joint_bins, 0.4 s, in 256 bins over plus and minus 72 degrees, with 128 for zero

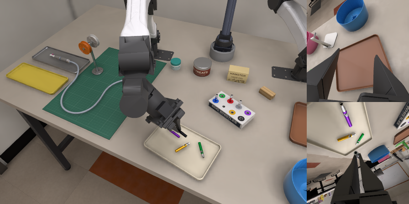R joints 17 36 71 52 50 -30, 480 -73 79, 7 69 -72, -83 43 34, 7. L joints -31 -70 164 35 65 116, 284 307 118, 82 -1 -57, -41 -70 -59, 75. Camera 839 13 602, -62 -26 -74, -32 95 -6

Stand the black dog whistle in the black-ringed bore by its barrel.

135 135 120 137 127 181 0 128 128 128 128 128 128 255
